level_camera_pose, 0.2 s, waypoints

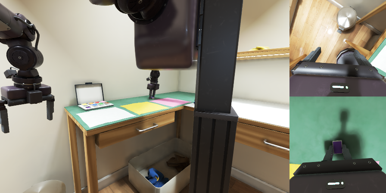R 65 211 1198, -12 98 13, 73 0 68, 29. L -381 159 420, -16 98 8, 44 0 90, 110. Base. Camera 1031, 0 17 99, 100 0 0
R516553549488598513573500568029 L405540355484598508544500590110 B500500500

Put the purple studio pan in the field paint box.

R517548549488598513573500569024 B501500500
